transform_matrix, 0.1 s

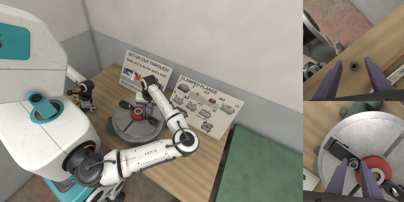R 438 -154 172, 0 0 -100, -56 83 0, 29. L 209 236 51, -36 18 -91, 44 90 1, 54. Base. Camera 59 -430 862, 53 36 -77, 61 -79 6
right matrix: -0.828 -0.561 0.005 0.438 -0.561 0.828 0.000 -0.154 -0.004 -0.002 -1.000 0.172; gripper: 0.029
left matrix: -0.823 0.437 -0.362 0.209 0.397 0.899 0.183 0.236 0.405 0.008 -0.914 0.051; gripper: 0.054
base: 0.000 0.000 0.000

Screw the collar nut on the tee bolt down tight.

right matrix: -0.799 -0.601 0.003 0.438 -0.601 0.799 0.001 -0.154 -0.003 -0.001 -1.000 0.171; gripper: 0.003
left matrix: -0.824 0.437 -0.361 0.209 0.397 0.899 0.183 0.236 0.405 0.008 -0.914 0.051
